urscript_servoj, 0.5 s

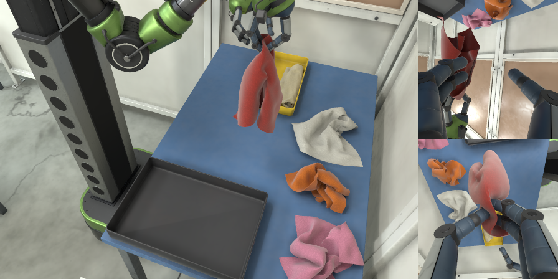R joints -26 22 114 -17 -98 -162, 551 -26 432, 1 0 -100, -100 0 -1, 0, tips 0 -5 142, 12 8 145, -12 7 144. L joints 3 -26 128 4 -33 -111, 491 148 351, 66 -61 -44, 68 74 0, 60, tips 0 39 145, 12 -38 147, -12 -38 146. Torso joints 825. Base. Camera 678 -722 892, -24 61 -75, 93 37 0
servoj([-0.4548, 0.3891, 1.9865, -0.2902, -1.7146, -2.8322]) # right
rq_move(255) # right
set_thumb([0.000, -0.005, 0.142]) # right
set_index([0.012, 0.008, 0.145]) # right
set_middle([-0.012, 0.007, 0.144]) # right
servoj([0.0455, -0.4476, 2.2401, 0.0638, -0.5689, -1.9454]) # left
rq_move(134) # left
set_thumb([0.000, 0.039, 0.145]) # left
set_index([0.012, -0.038, 0.147]) # left
set_middle([-0.012, -0.038, 0.146]) # left
set_torso([0.825])
set_base([0.000, 0.000, 0.0000])

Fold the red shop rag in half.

servoj([-0.4428, 0.4011, 1.9882, -0.2591, -1.7179, -2.8698]) # right
set_thumb([0.000, 0.008, 0.135]) # right
set_index([0.012, -0.005, 0.140]) # right
set_middle([-0.012, -0.005, 0.139]) # right
servoj([0.0374, -0.4744, 2.2343, 0.1036, -0.5126, -1.9581]) # left
set_base([0.000, 0.000, -0.0002])
